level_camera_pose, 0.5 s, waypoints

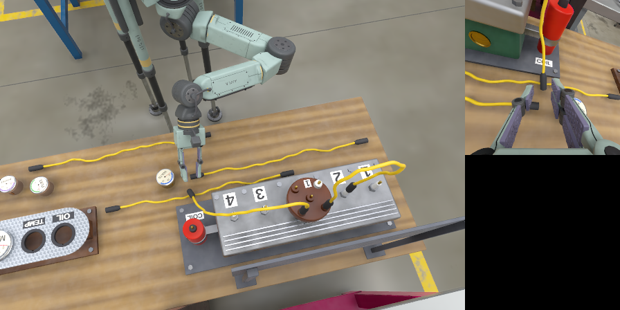R -136 941 333, -1 71 -70, -93 -26 -26, 32. Base. Camera 1022, -1 92 38, 100 1 0
R466735333499571430407474474032 B500500500

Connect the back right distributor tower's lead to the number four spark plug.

R465738331497573432408472474032
